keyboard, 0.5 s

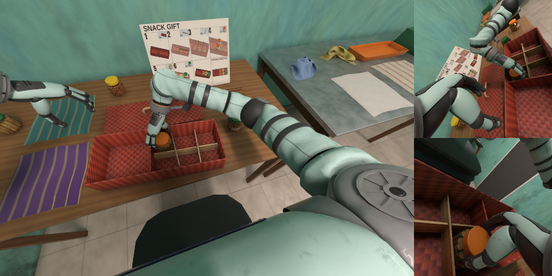R -154 458 264, 0 100 0, -51 0 -86, 62, tips 12 2 105, 18 76 106, 3 76 105. L -324 290 232, 0 100 0, -62 0 -79, 56, tips 13 -5 104, 18 -74 105, 3 -73 105. Base. Head -17 52. Camera 542, 4 86 51, 100 -4 0

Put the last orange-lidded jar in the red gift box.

R> d4 r50 w1 e1
